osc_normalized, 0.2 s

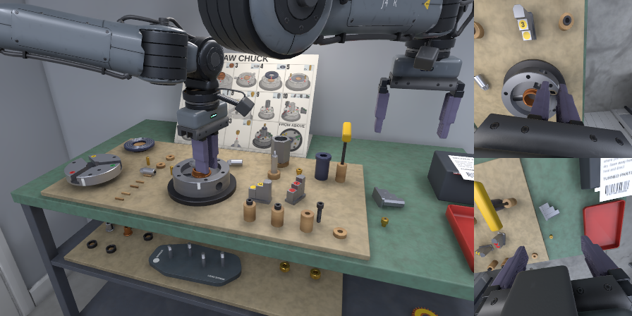R 300 -400 186, 0 0 -100, 0 -100 0, 94. L 203 -33 103, 1 1 -100, -96 27 0, 17. Base. Camera -302 -285 382, 85 31 -43, 33 -94 -2

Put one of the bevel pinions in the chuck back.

[0.000, 0.000, 0.000, 0.000, 0.000, 0.000, -1.00, -0.020, -0.263, -0.058, 0.002, 0.012, -0.144, 1.00, 0.000, 0.000, 0.000]
